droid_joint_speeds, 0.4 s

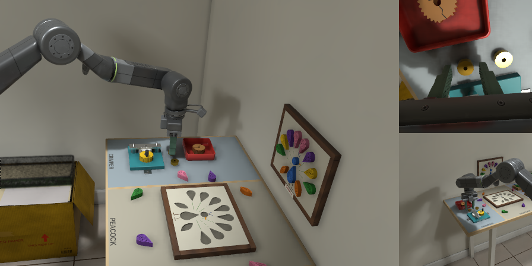R joints -36 71 34 0 75 -150, 686 376 30, 0 0 -100, 11 -99 0, 42. Torso joints 410. Camera 771 -696 680, 0 88 -48, 99 5 10

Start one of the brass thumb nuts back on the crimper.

[0.00, 0.03, 0.02, 0.00, -0.05, 0.00, 0.62, 0.000]
